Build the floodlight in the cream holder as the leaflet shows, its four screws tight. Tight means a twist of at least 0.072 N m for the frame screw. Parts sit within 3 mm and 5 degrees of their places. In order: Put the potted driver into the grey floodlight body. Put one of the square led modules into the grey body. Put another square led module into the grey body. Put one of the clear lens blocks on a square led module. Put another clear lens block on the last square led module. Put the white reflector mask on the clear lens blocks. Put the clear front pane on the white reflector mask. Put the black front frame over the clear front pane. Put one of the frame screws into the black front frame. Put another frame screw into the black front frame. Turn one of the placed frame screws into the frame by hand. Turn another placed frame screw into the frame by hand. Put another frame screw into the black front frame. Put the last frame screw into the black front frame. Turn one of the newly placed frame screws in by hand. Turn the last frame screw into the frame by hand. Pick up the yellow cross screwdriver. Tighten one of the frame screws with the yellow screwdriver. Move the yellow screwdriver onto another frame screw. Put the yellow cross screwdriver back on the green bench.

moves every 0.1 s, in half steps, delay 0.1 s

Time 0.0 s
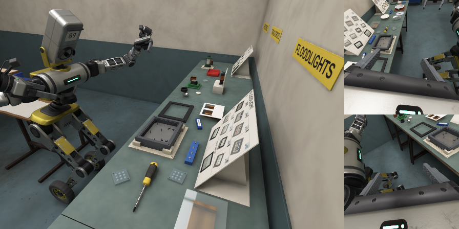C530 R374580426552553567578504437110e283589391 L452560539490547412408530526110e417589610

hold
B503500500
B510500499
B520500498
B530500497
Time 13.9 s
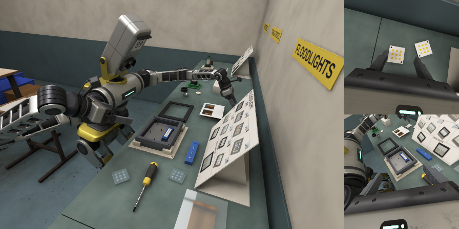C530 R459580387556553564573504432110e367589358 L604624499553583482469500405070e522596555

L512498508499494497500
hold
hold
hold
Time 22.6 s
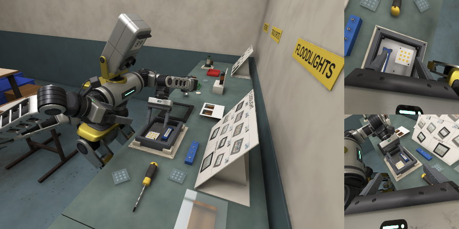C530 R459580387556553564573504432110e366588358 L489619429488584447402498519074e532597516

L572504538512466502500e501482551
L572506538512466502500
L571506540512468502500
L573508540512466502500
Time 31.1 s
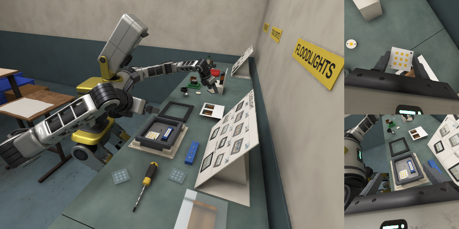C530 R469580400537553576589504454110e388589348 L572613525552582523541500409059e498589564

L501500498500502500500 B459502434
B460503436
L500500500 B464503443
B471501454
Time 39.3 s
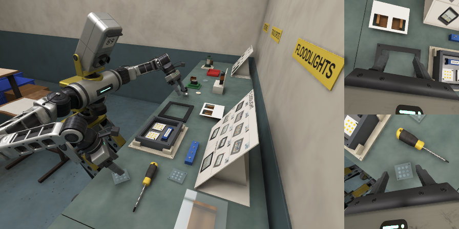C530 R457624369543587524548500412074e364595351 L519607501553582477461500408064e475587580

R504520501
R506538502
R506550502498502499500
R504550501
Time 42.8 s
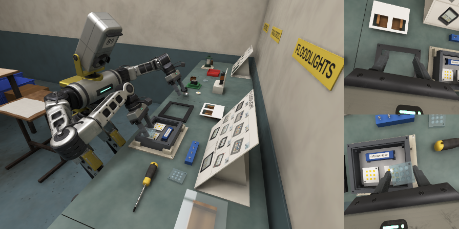C530 R481621420546588488476499403059e425593364 L520607501553582478461500408064e476586579

R508510521501510498500e518478516
R504510508e506496506
R500508500
hold
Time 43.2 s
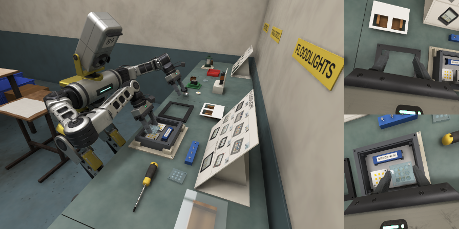C530 R483622426546587484468500405059e431588369 L520606501553582477461500408064e476586579

hold
hold
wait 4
R499506502
R499514502
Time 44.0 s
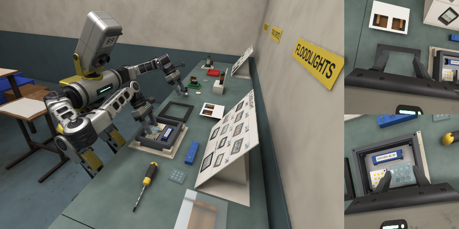C530 R483624426546587484468500405059e430589369 L520607501553582477461500408064e475586580

R499520502
R499524502500502500500
R500524500
R500520500
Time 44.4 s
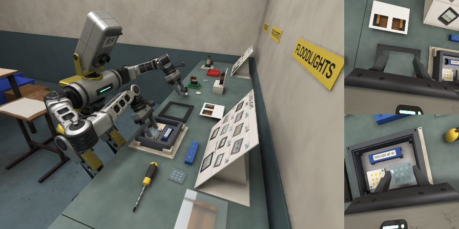C530 R483628426546587484467500406059e430591369 L520607501553582477461500408064e475586580

R500512500
R500508500
hold
hold
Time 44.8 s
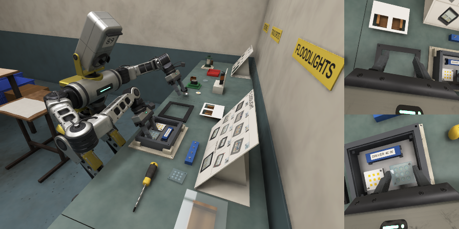C530 R483630426546587484467500406059e430592369 L519607501553582477461500408064e475586580

hold
R500502500500500500510
R500502500500500500505
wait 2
R500496500
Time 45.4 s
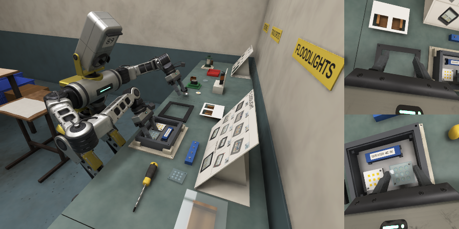C530 R483631426546587484467499406064e430593369 L520607501553582477461500408064e475586580

R500488500
R500474500
R500458500
R504450493
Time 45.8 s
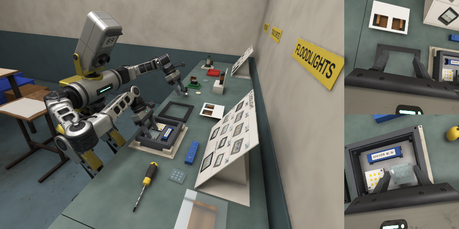C530 R483628426546587484467500406064e430591369 L520607501553582477461500408064e475586580

R510454482
R520468462501502498506
R532484441499504497500
R540498422497504495500
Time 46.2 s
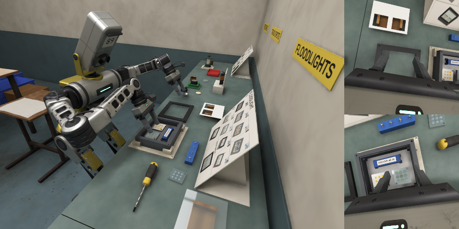C530 R485618422546587484467500406070e429587368 L520607501553582477461500408064e475586580

R546510410497504495500
R550514405497504495500
R549514407497504495500
R546512408497504495500
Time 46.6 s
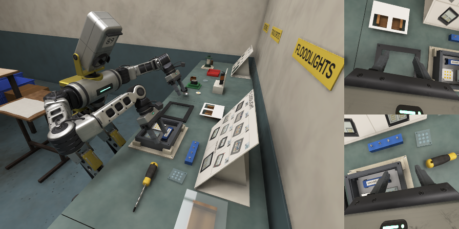C530 R497620400549585480463499407070e420590361 L520607501553582477461500408064e475586580

R546512408498506493500
R545514412
R543512419497504495500
R533508435497504495500e499500497
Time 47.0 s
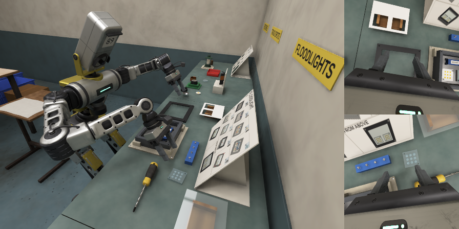C530 R506623382550584478461500408070e417592359 L519607501553582477461500408064e475586580

R522506459
R511502478
hold
hold
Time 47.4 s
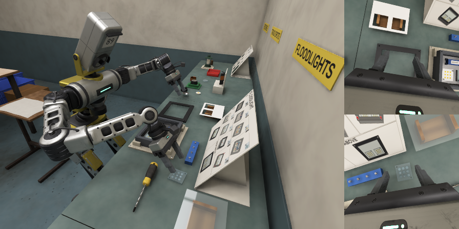C530 R511624372552582476459500409070e417592359 L520607501553582477461500408064e475586580

hold
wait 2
R503510499
R507522498
R509538499
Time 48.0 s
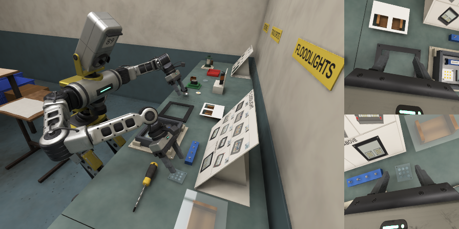C530 R511625372552582476459500409070e417593359 L519607501553582477461500408064e475586580

R508548496501500498500
R505548497
R501540498
R500528500
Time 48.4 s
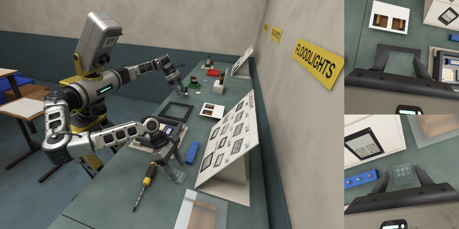C530 R513634371553582477459500409070e417597359 L520607501553582477461500408064e475586580

R500516500
hold
hold
hold
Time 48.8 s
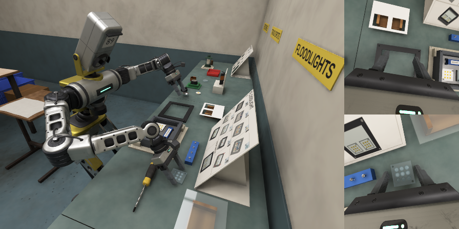C530 R513638371553582477459500409070e417599359 L520607501553582477461500408064e475586580

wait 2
R500500500500500500460
R500500500500500500460
R500500500500500500460
R500500500500500500490
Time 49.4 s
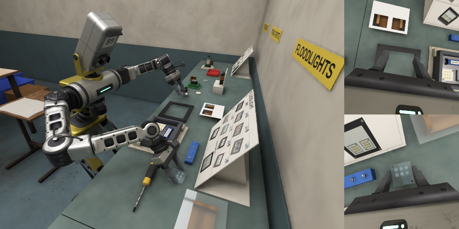C530 R513638371553582477459500409055e417599359 L519607501553582477461500408064e475586580

R500496500500500500490
R500488500500500500490
R500476500500498500500
R499464502
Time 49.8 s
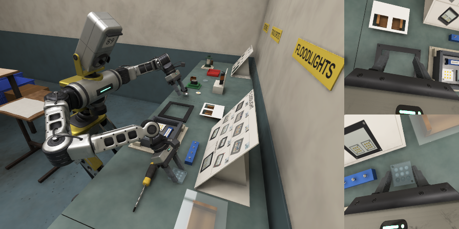C530 R513636371553582477459500409055e417599359 L520607501553582477461500408064e475586580

R497456510499494502500
R495456522501488504500
R491466533500480506500
R487478542499474508500
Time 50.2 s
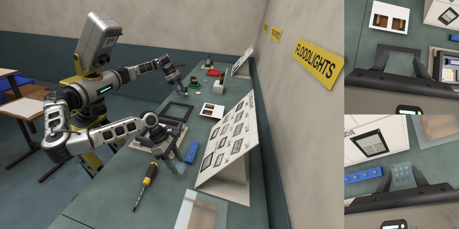C530 R512627376552583482468499405055e417594359 L520607501553582477461500408064e475586580

R484488550499470510500
R485490554499468510500
R485490554501466511500
R483490553501466509500
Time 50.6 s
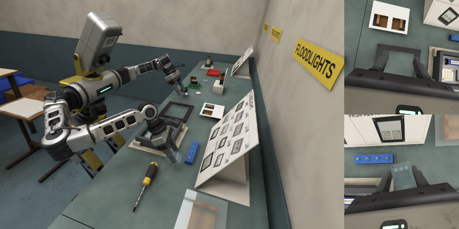C530 R508624387549587494492497400055e418592360 L520607501553582477461500408064e475586580

R485490554502466507500
R484490556500466506500
R484490556501466504500e505490504
R483490553503466505500
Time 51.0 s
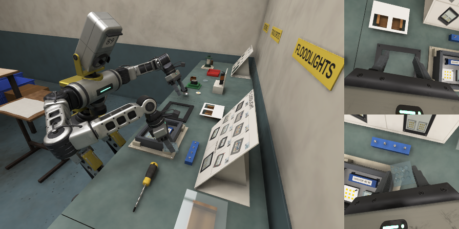C530 R505622398545589505516497401055e419592361 L520607501553582477461500408064e475586580

R483490553503466503500
R484492556503464503500
R484494558503464503500
R482496555504466501500
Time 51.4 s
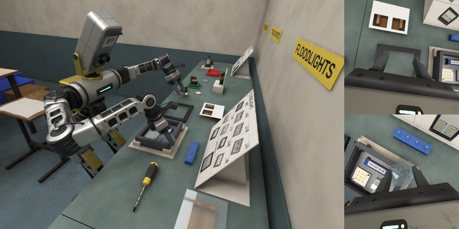C530 R501620410540590518542500409055e421591362 L519607501553582477461500408064e475586580

R482498555504466499500
R482498555505466497500
R484500556505466497500
R484500556505466497500
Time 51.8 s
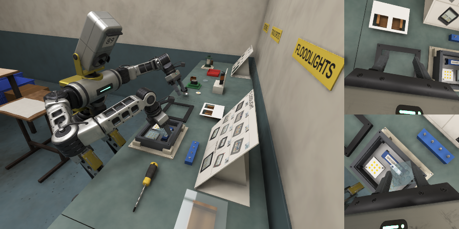C530 R497620422534589530564502423055e424592363 L520607501553582477461500408064e475586580

R482498555506466496500
R482498555506466494500
R482500555508468494500
R482500555508468494500
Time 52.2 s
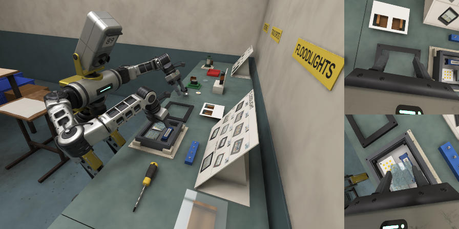C530 R493620435528586542582502443055e426594366 L519607501553582477461500408064e475586580

R483500551506468494500
R485502548506470494500
R488508536506478496500
R493512523503486497500
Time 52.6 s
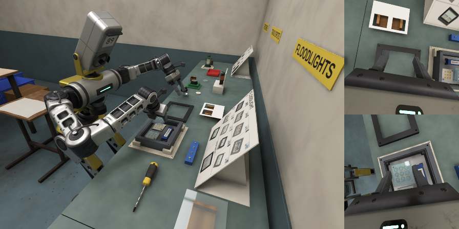C530 R490620446520583552593500463055e430598369 L520607501553582477461500408064e475586580

R496514511503492499500
R499510504
R500506500
hold
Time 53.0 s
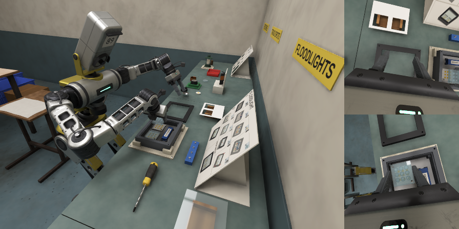C530 R489622448518582555595500468055e430600370 L520607501553582477461500408064e475586580

hold
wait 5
R500506500
R500514500
R500522500
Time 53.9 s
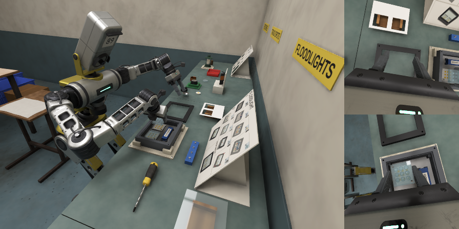C530 R489623448519582554595500468055e430600369 L520607501553582477461500408064e475586580

R501526498
R500524500
R498520499
R498514499
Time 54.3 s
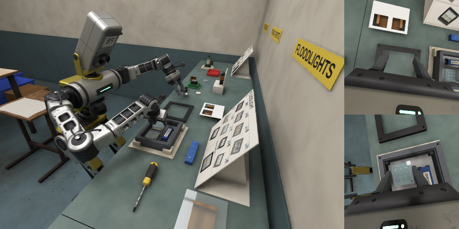C530 R489628448518582555595500468055e429603369 L520607501553582477461500408064e475586580

R500508500
hold
hold
hold
R500502500498500499510
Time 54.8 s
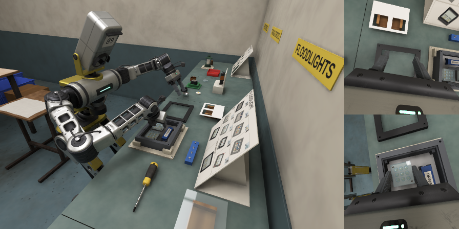C530 R489630448518582555595500468055e429604369 L519607501553582477461500408064e475586580

R500502500498500499505
hold
hold
R500496500 L506500500
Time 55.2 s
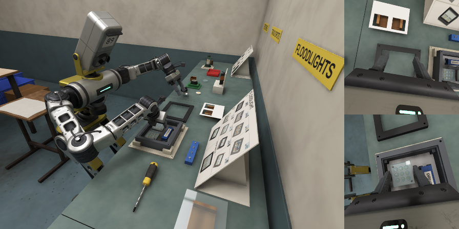C530 R489631448519582554595500468060e429604369 L520607501553582477461500408064e475586580

R500488500 L516504501
R500474500 L535512501501498503467
R500458500 L559516500503498505500
R501450496500504500500 L578522498503496505500
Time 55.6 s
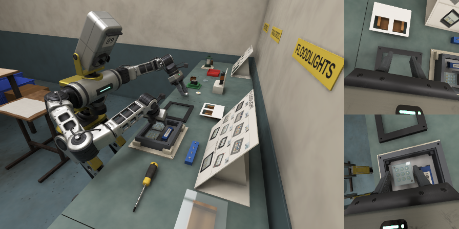C530 R489626448519582554595500468060e429603369 L525608501552583478462500408032e476586579

R497450489499508502500 L590526500503496505500
R493460477497514503500 L599526500503496505500
R488472465496522505500 L601526501503496505500e530498459
R485482455496528505500e469476473 L594526501501494504500
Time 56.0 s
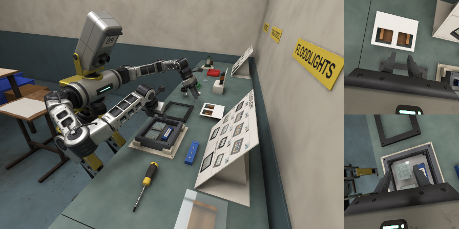C530 R488617444522583551591501460060e429597368 L546614501548586482464500407031e483588572

R485490449494532506500 L584520500501494503500
R484494446492534506500 L567516501501496503500
R482496444494534506500 L544514500
R482494444494534506500 L523506499
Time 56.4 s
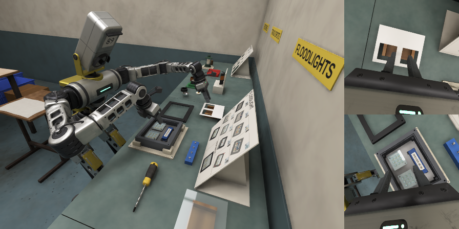C530 R484615433530587540579502438060e422592362 L563619501546588484468500405031e489587562

R482494446494534506500
R482494444494534504500 L502500501500500500500
R482494444495534503500
R484496457497528501500
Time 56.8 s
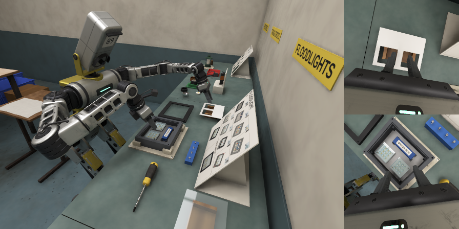C530 R480613419536589527556502418060e412589356 L564619501546587484468500405031e490587560

R493496481
R499498496
hold
hold
R493498477498514499500 L503508499
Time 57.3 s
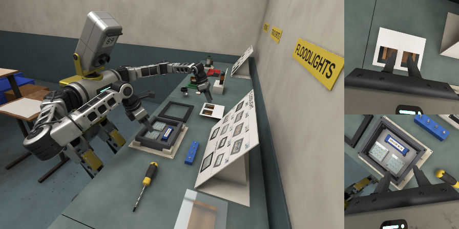C530 R479612416538589524552501414060e410589356 L564619501546587484468500405031e490587560

R486494453496530499500 L506522500
R482492444496536499500 L507538498
R482494446498536499500 L509550499
R482494444498534499500 L506550500
